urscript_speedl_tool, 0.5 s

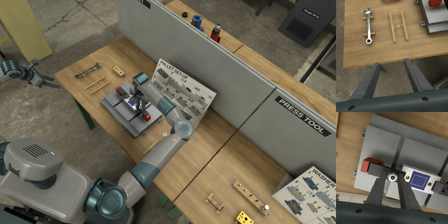R -55 1120 678, -1 100 0, -82 0 58, 28. L -571 1058 774, 38 85 37, 71 0 -71, 60. Base. Camera 1239, 9 86 50, 99 -10 0

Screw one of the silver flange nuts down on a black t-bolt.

speedl(in_tool([0.000, -0.001, 0.000, 0.00, 0.00, -1.19]), a=5) # right
rq_move(255) # right
speedl(in_tool([0.000, 0.000, 0.000, 0.00, 0.00, 0.00]), a=5) # left
rq_move(136) # left
set_base([0.000, 0.000, 0.000])
